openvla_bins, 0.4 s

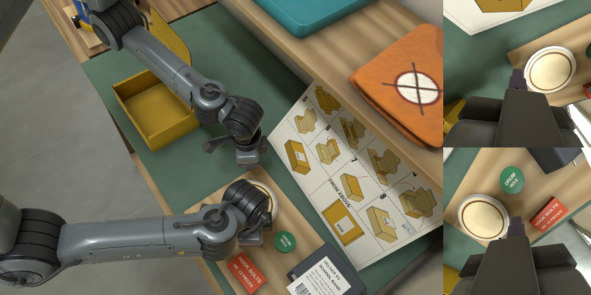R 73 204 770, 15 50 85, -1 86 -50, 0. L 74 43 862, 14 49 86, -2 87 -50, 0. Base. Camera 1638, -1 -50 -87

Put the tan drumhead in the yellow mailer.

129 139 154 128 128 128 0 131 143 153 128 129 126 0 128 128 128
